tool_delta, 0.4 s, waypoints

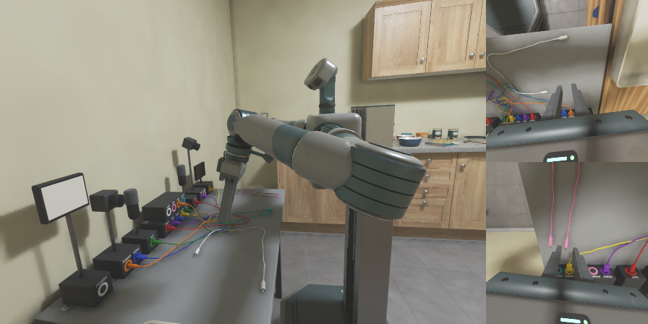R -115 413 1427, -26 96 10, -37 0 -93, 28. L -68 278 619, -27 96 4, -16 0 -99, 23. Base. Camera 1301, -1 20 98, 100 6 0

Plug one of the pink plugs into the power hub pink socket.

R501498574500501500500 L500500500500500500501 B500500500
